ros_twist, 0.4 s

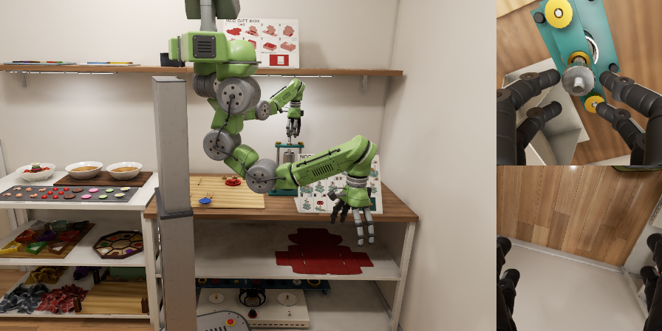R 379 -423 1014, 0 0 -100, 0 100 0, 126, tips 18 -74 147, 18 74 147, -18 74 147, -18 -74 147. L 597 459 1117, -1 0 -100, 64 76 0, 37, tips 18 27 147, 18 -26 147, -18 -26 146, -18 26 147. Base. Camera -233 -1230 1522, 31 90 -30, 95 -32 1

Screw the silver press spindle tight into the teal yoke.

right_twist: {linear: {x: 0.000, y: 0.000, z: 0.000}, angular: {x: 0.00, y: 0.00, z: 0.00}}
right_gripper: {position: 0.126}
right_thumb: {thumb_x: 0.000, thumb_y: 0.000, thumb_z: 0.000}
right_index: {index_x: 0.000, index_y: 0.000, index_z: 0.000}
right_middle: {middle_x: 0.000, middle_y: 0.000, middle_z: 0.000}
right_ring: {ring_x: 0.000, ring_y: 0.000, ring_z: 0.000}
left_twist: {linear: {x: 0.008, y: 0.039, z: -0.002}, angular: {x: 0.01, y: 0.01, z: 2.20}}
left_gripper: {position: 0.037}
left_thumb: {thumb_x: 0.000, thumb_y: 0.000, thumb_z: 0.000}
left_index: {index_x: 0.000, index_y: 0.000, index_z: 0.000}
left_middle: {middle_x: 0.000, middle_y: 0.000, middle_z: 0.000}
left_ring: {ring_x: 0.000, ring_y: 0.000, ring_z: 0.000}
cmd_vel: {linear: {x: 0.000, y: 0.000}, angular: {z: 0.000}}
